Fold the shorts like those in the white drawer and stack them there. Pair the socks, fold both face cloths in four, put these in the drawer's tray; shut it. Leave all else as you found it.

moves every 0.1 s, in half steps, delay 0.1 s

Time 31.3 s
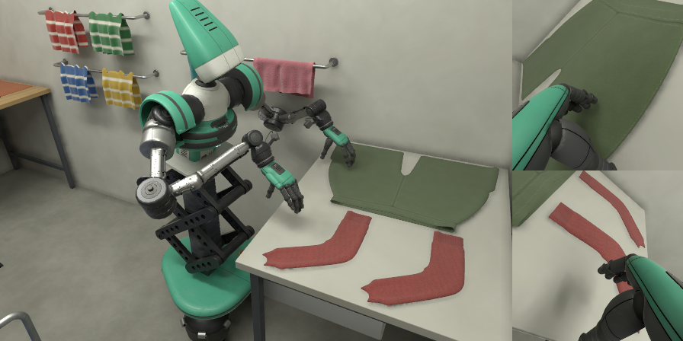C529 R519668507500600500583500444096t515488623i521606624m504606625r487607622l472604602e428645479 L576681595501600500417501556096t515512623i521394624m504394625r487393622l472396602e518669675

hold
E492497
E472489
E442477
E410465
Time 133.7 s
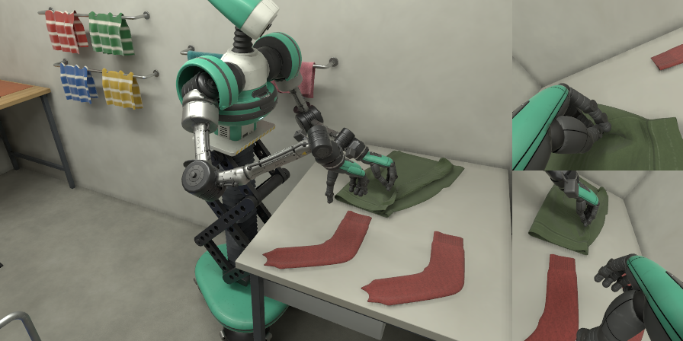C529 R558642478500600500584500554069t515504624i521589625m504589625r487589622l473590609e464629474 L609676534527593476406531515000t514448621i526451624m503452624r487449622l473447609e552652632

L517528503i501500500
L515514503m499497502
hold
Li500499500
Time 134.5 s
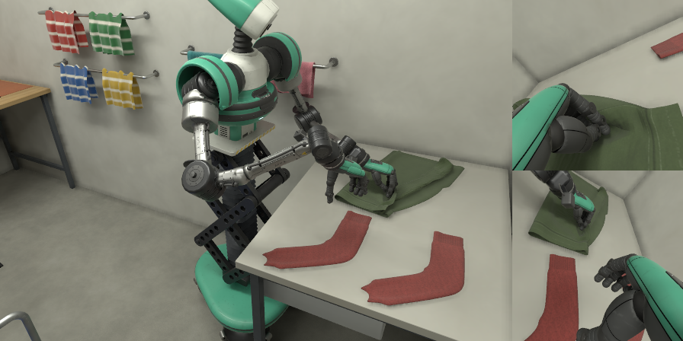C529 R558642478500600500584500554069t515504624i521589625m504589625r487589622l473590609e464629474 L611683535526594476406530515000t512444619i520453623m502452624r487453622l473450609e551652632

L518502499t507475482i502520489e514494499
L524502499i501518490m503510494
L527502501t508475482
L527502503
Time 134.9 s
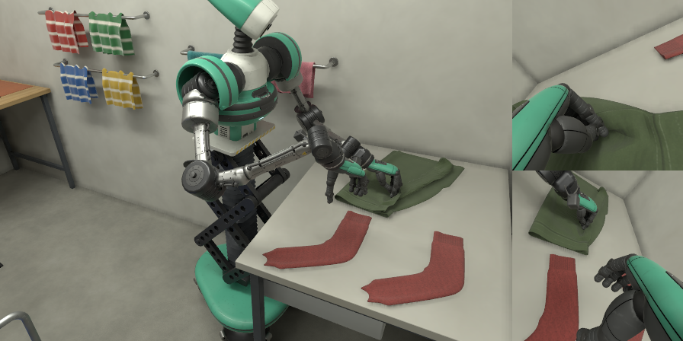C529 R558642478500600500584500554069t515504624i521589625m504589625r487589622l473590609e464629474 L617683535526594477406530515000t512442618i520455623m502452624r487454622l473451609e554651631

L525500503
L525498505t508475483
L526500507
L526500509i498519490
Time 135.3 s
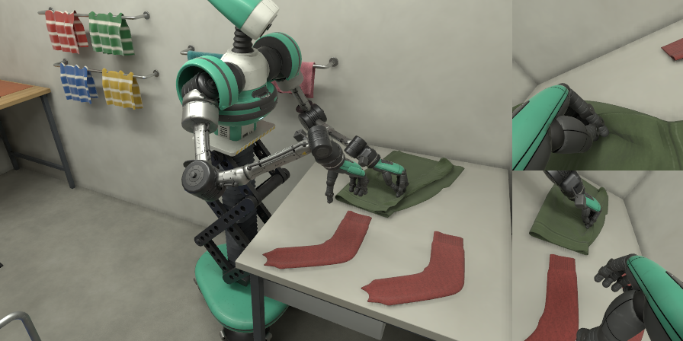C529 R558642478500600500584500554069t515504624i521589625m504589625r487589622l473590609e464629474 L622684535526594476406530515000t512442618i520455623m502452624r487454622l473451609e556650631

L526500509
L526500509t508475482
L526500509
L527500511
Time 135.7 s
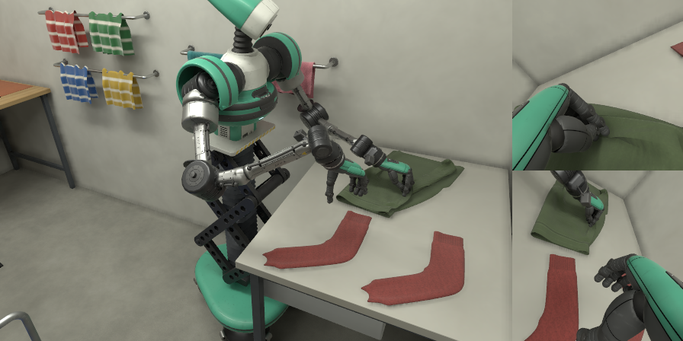C529 R558642478500600500584500554069t515504624i521589625m504589625r487589622l473590609e464629474 L627684537526594476406530516000t513442618i521454624m502452624r487454622l473451609e557649632

L525500511
L525500511
L525500511
L525500513500500498500
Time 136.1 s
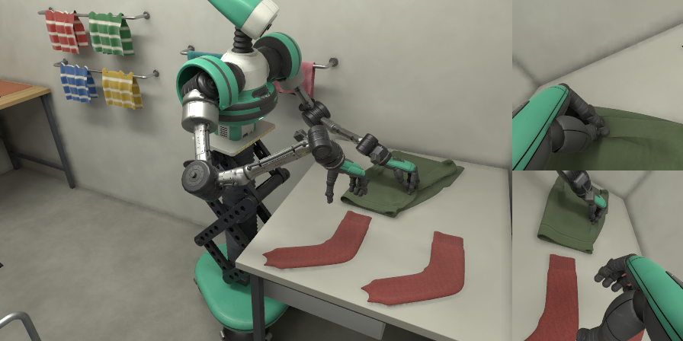C529 R558642478500600500584500554069t515504624i521589625m504589625r487589622l473590609e464629474 L633684540526594476406530515000t513442618i521454624m502452624r487454622l473451609e559648632

L523500512
L523500512500500498500r500499500
L523500514
L523500514500500498500
